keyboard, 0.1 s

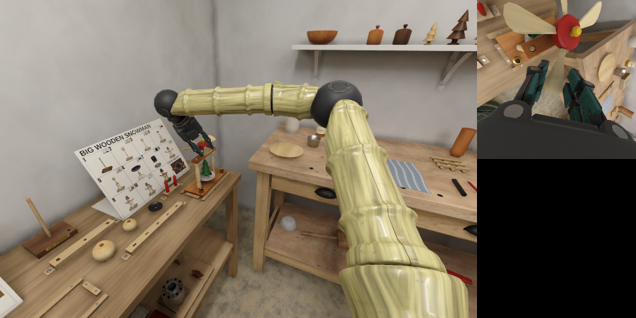R -139 357 763, 35 84 42, 80 -50 33, 38. Base. Head -31 28. Camera 1412, 0 48 88, 100 0 0

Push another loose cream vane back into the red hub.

> a1 w2 x38
